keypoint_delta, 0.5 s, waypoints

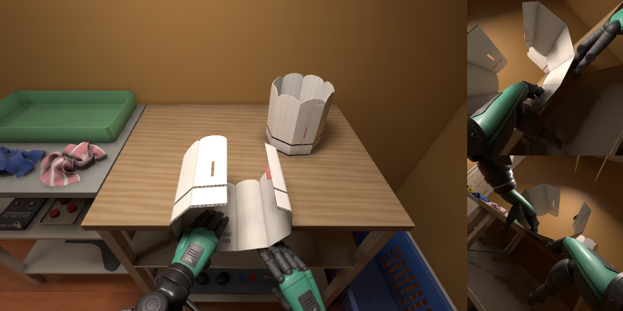R 86 574 223, -39 59 70, -29 -81 52, 96, tips 15 -12 123, 21 105 124, 4 106 125, -13 107 122, -28 105 102. L -49 542 281, 13 80 59, -41 59 -70, 96, tips 15 12 123, 21 -107 124, 4 -106 125, -13 -107 121, -28 -104 102. Base. Head 0 36. Camera 1319, 0 67 74, 100 0 0

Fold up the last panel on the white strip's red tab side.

R478446557501499502499499500i500499500m500500501r500500500l500500500 L489513500538493509518488494t499500500i500512503m500501500r500500500
